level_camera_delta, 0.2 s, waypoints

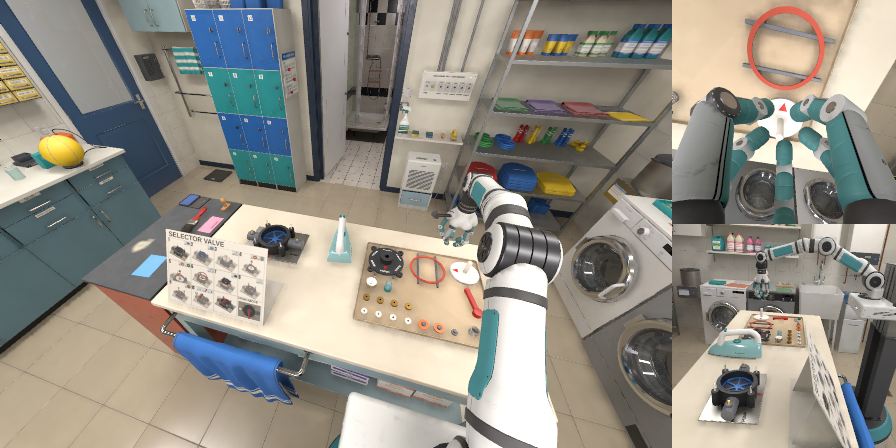R 455 649 644, 0 100 0, 83 0 55, 34, tips 0 -29 146, 22 -7 146, 14 19 146, -13 19 145, -22 -8 146. Base. Head 15 41. Camera 861, 0 66 75, 100 0 0

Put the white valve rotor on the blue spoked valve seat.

R534507496500500500501t500503500i499500500m499498499r500499500l501500499 B500500500
